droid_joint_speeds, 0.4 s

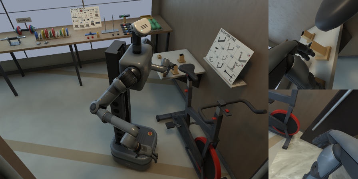R joints -43 26 40 127 71 -73 -40, 266 -501 894, 0 0 -100, 96 29 0, 96, tips 17 -13 122, 29 106 123, 6 107 125, -18 107 121. L joints -48 20 4 128 -25 -75 77, 226 511 850, -8 20 -98, -28 -94 -17, 84, tips 16 4 124, 28 -97 125, 6 -97 124, -17 -97 121. Torso joints 709. Base. Camera 420 -1100 2011, -25 70 -66, 95 32 -3

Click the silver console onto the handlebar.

[0.00, 0.00, 0.00, 0.00, 0.00, 0.00, 0.00, 0.00, 0.000, 0.000, 0.000, 0.000, 0.000, 0.000, 0.000, 0.000, 0.000, 0.000, 0.000, 0.000, 0.11, 0.02, 0.88, -0.33, 0.93, 0.12, 0.07, 0.13, 0.000, 0.000, 0.000, 0.000, 0.000, 0.000, 0.000, 0.000, 0.000, 0.000, 0.000, 0.000, -0.003, 0.000, 0.000, 0.000]
